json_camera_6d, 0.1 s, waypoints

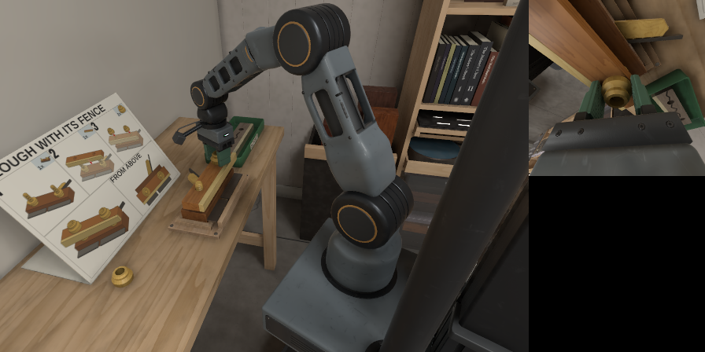R -130 -53 878, 3 82 58, -72 -39 58, 43. Base. Camera 580, -2 -81 -59
{"arm": {"position": [-0.130, -0.053, 0.878], "rotation": [-0.696, 0.432, -0.574, -0.718, -0.386, 0.580], "gripper": 0.043}, "base": [0.000, 0.000, 0.000]}

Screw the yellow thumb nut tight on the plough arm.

{"arm": {"position": [-0.130, -0.053, 0.878], "rotation": [-0.699, 0.431, -0.571, -0.715, -0.388, 0.582], "gripper": 0.064}, "base": [0.001, 0.000, -0.001]}
